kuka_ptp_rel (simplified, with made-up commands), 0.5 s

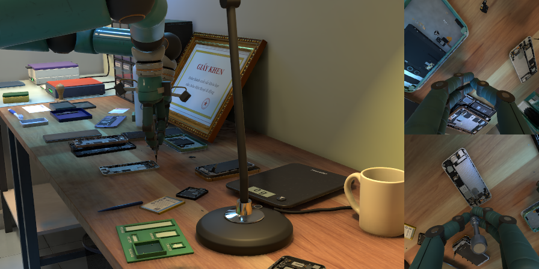R joints 121 56 -96 102 98 -72 15, 509 -112 72, 1 0 -100, 59 81 0, 3, tips 0 -9 145, 12 9 146, -12 13 145. L joints 105 34 -73 59 -79 91 -91, 563 42 37, -28 -12 -95, -70 -65 29, 0, tips 0 6 145, 12 -4 146, -12 -3 146. Torso joints 380. Base. Camera 71 -1256 391, 43 87 -25, 90 -45 -2

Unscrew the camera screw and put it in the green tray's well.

R: PTP_REL {A1 -0.14, A2 -0.22, A3 0.16, A4 -0.26, A5 0.21, A6 -0.25, A7 2.16}
R: GRIP(0.0)
R: SET_thumb({thumb_x 0.0, thumb_y -6.7, thumb_z 3.9})
R: SET_index({index_x 0.0, index_y 5.7, index_z 2.8})
R: SET_middle({middle_x 0.0, middle_y 4.9, middle_z 2.9})
